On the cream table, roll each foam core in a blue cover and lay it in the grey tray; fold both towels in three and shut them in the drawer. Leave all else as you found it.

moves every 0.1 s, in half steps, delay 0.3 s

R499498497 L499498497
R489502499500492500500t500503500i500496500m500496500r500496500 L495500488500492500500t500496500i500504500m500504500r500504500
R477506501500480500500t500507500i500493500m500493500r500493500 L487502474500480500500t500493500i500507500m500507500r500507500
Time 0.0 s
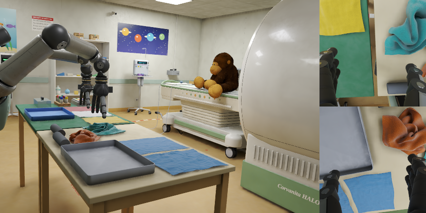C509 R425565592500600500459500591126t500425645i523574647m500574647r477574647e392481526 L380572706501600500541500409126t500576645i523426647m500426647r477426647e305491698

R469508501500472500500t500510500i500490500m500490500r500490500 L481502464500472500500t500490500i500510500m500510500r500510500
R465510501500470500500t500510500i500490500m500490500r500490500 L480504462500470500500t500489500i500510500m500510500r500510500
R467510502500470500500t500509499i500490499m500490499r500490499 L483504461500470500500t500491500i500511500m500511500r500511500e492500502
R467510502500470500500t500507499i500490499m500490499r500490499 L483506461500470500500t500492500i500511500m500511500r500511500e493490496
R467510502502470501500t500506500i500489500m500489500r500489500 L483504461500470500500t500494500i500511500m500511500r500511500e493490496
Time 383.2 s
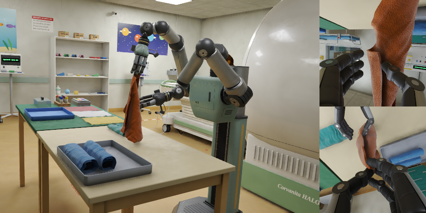C509 R464512627480597488529494405000t500492644i523498643m500510649r477496644e522466698 L470559639408531478523500403034t500527645i523474646m500475647r477475646e554478612

L489498503
L491500504
L490500506e490516490
L490498506e490516490
L490498506
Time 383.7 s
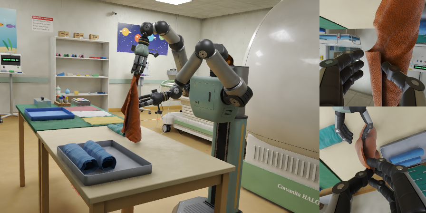C509 R464512627480597488529494405000t500492644i523498643m500510649r477496644e522466698 L467558639408531478523500403034t500527645i523474646m500475647r477475646e553479611

L489498508
L491498509
hold
L501500503
hold
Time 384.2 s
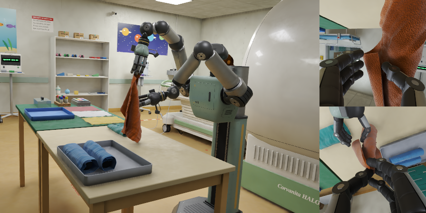C509 R464512627480597488529494405000t500492644i523498643m500510649r477496644e522466698 L463559640408531478523500403034t500527645i523474646m500475647r477475646e551481610

L502498501
hold
hold
hold
hold
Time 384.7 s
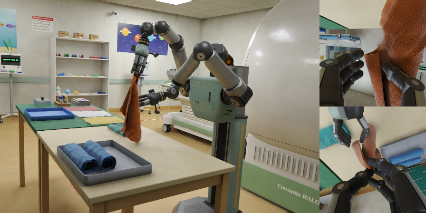C509 R464512627480597488529494405000t500492644i523498643m500510649r477496644e522466698 L463559640408531478523500403034t500527645i523474646m500475647r477475646e550482610

L503498499
hold
hold
hold
hold
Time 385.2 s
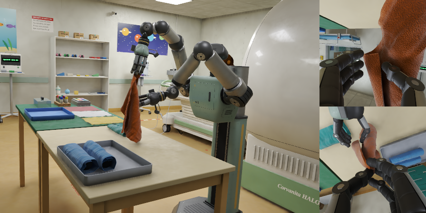C509 R464512627480597488529494405000t500492644i523498643m500510649r477496644e522466698 L463559640408531478523500403034t500527645i523474646m500475647r477475646e551482610

hold
hold
hold
hold
L502490501
